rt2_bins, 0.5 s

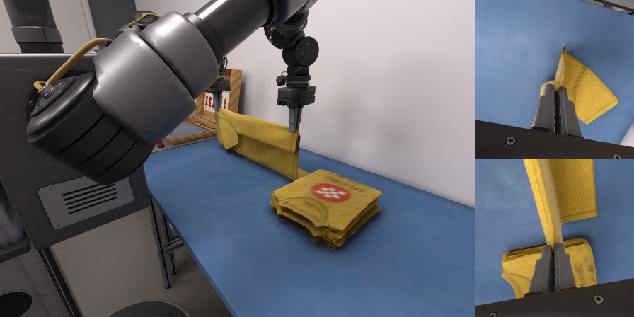R 584 -158 189, 0 0 -100, 100 -5 0, 3. L 609 278 188, -1 1 -100, 100 -5 -1, 4. Base. Camera 32 -565 382, 58 71 -40, 77 -64 -2

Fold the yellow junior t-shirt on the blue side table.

0 134 128 132 128 128 128 254 134 127 132 128 128 128 255 128 128 128
